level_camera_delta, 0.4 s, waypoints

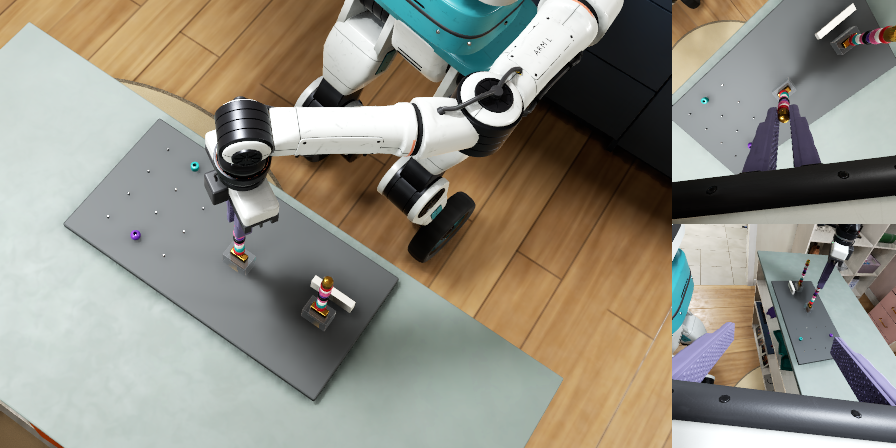R -135 957 955, 43 57 -70, -81 -10 -58, 128. L -9 1165 502, -1 100 0, 43 0 -90, 15. Camera 1344, 10 91 39, 99 -11 0

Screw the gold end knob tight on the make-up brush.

R500500500 L500500500500491500515
